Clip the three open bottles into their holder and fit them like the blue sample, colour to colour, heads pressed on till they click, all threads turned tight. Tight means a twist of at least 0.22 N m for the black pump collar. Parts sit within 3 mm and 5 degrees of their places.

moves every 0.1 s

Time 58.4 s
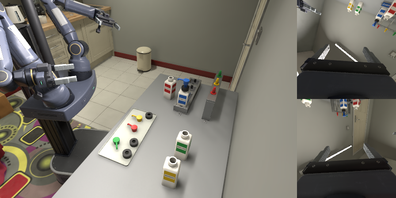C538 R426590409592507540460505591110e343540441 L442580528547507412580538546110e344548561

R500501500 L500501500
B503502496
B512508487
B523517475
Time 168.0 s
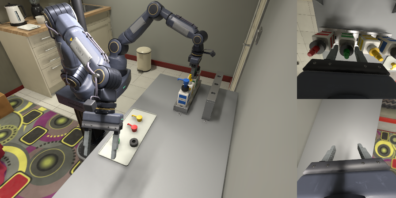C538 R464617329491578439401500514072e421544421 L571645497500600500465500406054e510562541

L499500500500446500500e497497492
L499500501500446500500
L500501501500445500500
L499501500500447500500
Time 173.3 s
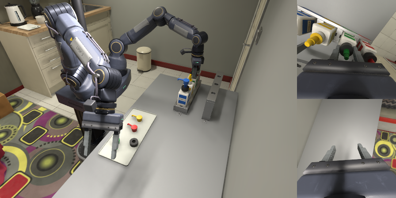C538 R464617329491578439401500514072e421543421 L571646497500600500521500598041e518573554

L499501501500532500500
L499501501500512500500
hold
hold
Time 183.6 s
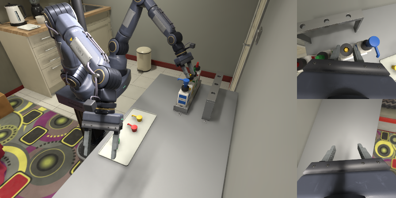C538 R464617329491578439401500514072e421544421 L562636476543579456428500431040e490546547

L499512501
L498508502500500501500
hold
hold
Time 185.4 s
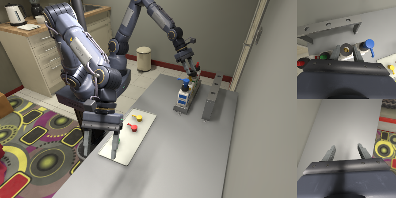C538 R464617329491578439401500514072e421544421 L562629476543578455428499430040e487544549

L499517501
L499520501
L499520501
L499512501
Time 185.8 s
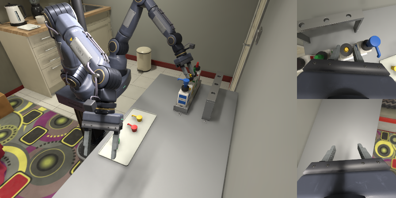C538 R464617329491578439401500514072e421544421 L562637476543577454428499430040e491546547

L498507502
hold
hold
L499502501500500500500
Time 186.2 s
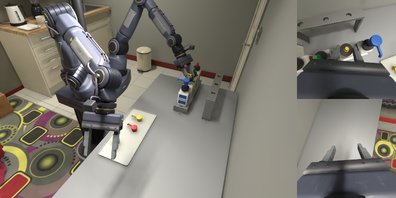C538 R464617329491578439401500514072e421544421 L562638476543577454428499430040e491546547

L499503501
L499507501
L499511501500502501500
L499513500501508501500
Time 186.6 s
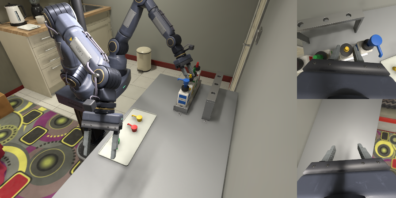C538 R463617329491578439401500514072e421544421 L562638476543577453428499431040e492547548

L499511500501515501500
L499503499500519500500
L499503499500520500500
L499503499500521500500
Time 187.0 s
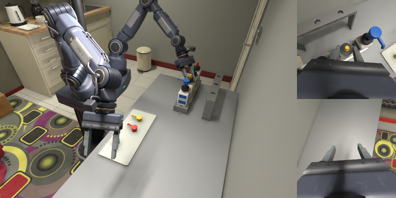C538 R464617329491578439401500514072e421544421 L562640476530577444413499451040e500554559

L499503499500520500500
L499503499500520500500
L498503499500518500500
L499503499500512500500
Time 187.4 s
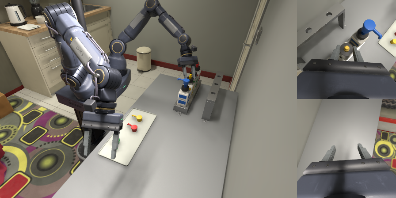C538 R464617329491578439401500514072e421544421 L561640476512577438402498478040e507562566

hold
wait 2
L499503499500500500514
hold
hold
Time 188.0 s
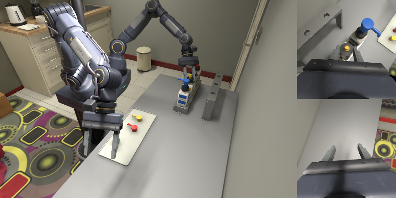C538 R464617329491578439401500514072e421544421 L561640476510577437402499482040e508563566

hold
hold
hold
L499500501504499500500
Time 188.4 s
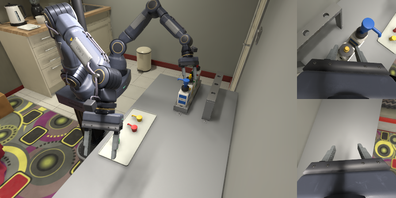C538 R464617329491578439401500514072e421544421 L561641475510578438402498482054e508564566

L499500501511496501500
L499501501518489503500
L499504502523481506500
L500505503525472510500
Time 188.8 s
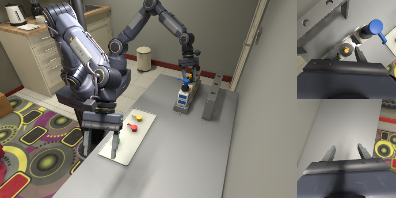C538 R464617329491578439401500514072e421544421 L561642476513592464407499462054e505557552

L500505503525463513500
L499505503521455516500
L498505503516450516500
L498504503510448513500
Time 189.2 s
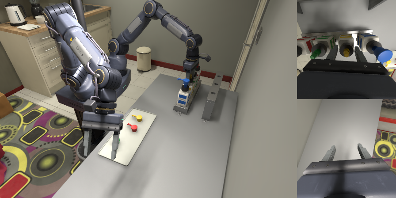C538 R464617329491578439401500514072e421544421 L561644477503600498452499412054e506559531

L498502501504449506500
L499501501501449501500
L499501501500449500500
L499501501500450500500
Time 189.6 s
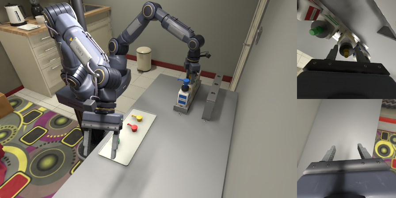C538 R464617329491578439401500514072e421544421 L561644477500600500527500404054e504559524

L499501501500451500500
L499501501500452500500e496499493
L500501501500450500500
L500501501499450500500
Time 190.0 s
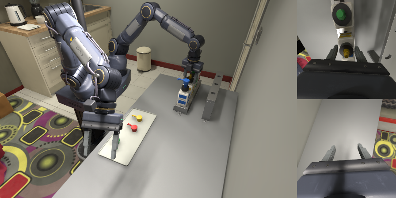C538 R464617329491578439401500514072e421544421 L561644477499600500585501447054e502559520

L499500501500450499500
L499500501500451500500
L499500500500450500500
L499501501500451500500
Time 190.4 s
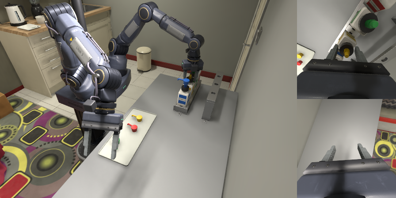C538 R464617329491578439401500514072e421544421 L561644477500600500598500518054e499558516

L499501501500450500500
L500501501500461500460
L500500501500481500460
L499501502500495500460
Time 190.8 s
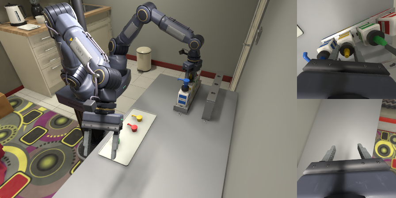C538 R464617329491578439401500514072e421544421 L561644477500600500581500559041e497558512

L499501502500500499460
L499501501500501500490
L499501501500501500490
L499501501500512499490
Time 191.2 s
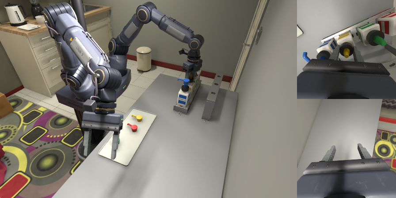C538 R464617329491578439401500514072e421544421 L561644477500600500582500557041e497558512

L499501501500534500500
L499501501500550500500
L499501501500553499500
L499501501500555499500
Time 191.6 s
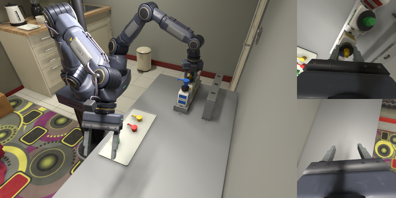C538 R464617329491579439401500514072e421544421 L561644477500600500599500490041e499558516

L499501501500555500500
L499501501499555500500
L500501501499554500500
L500501501500555500500
